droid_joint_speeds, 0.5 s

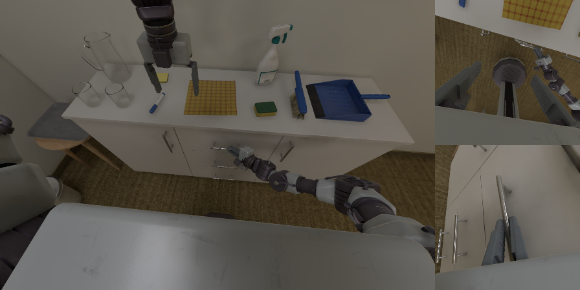R joints 37 33 -96 81 23 0 162, 530 -15 79, 62 71 -33, 47 0 88, 12. L joints 131 26 -114 103 -77 34 163, 487 161 476, 0 0 -100, 0 -100 0, 104. Torso joints 659. Camera 122 6 779, 52 5 -86, 10 -100 0

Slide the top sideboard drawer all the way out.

[-0.07, 0.05, -0.01, 0.14, 0.06, -0.06, -0.09, 1.00, 0.01, 0.01, 0.01, 0.02, 0.00, 0.00, 0.02, 0.00, 0.000]
